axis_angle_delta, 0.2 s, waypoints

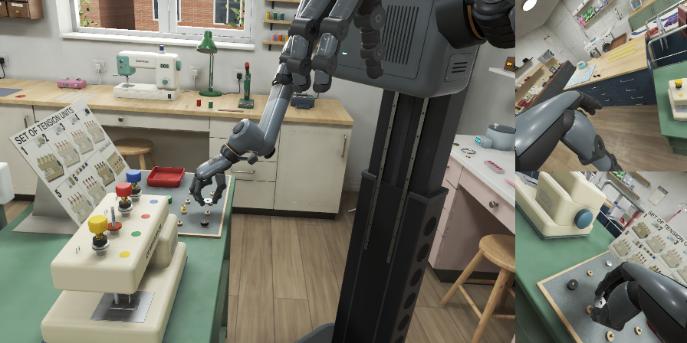R 317 -346 62, 3 -1 -100, 93 -37 4, 20, tips 17 29 123, 25 66 124, 6 65 125, -13 42 57. L 548 258 542, 0 0 -100, -100 0 0, 96, tips 17 13 122, 29 -106 123, 6 -107 125, -18 -107 121. Camera 858 515 597, -59 -70 -40, -78 62 6

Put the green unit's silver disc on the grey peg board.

right position: -0.1 0.0 -1.6; rotation: 0.56 0.82 -0.12 0.1; gripper: 0.5; thumb: 0.0 0.8 -0.2; index: 0.0 -0.3 -0.1; middle: 0.0 -0.5 -0.2; ring: 0.0 0.0 0.1
left position: 0.1 0.0 0.0; rotation: 0.04 0.58 -0.81 0.1
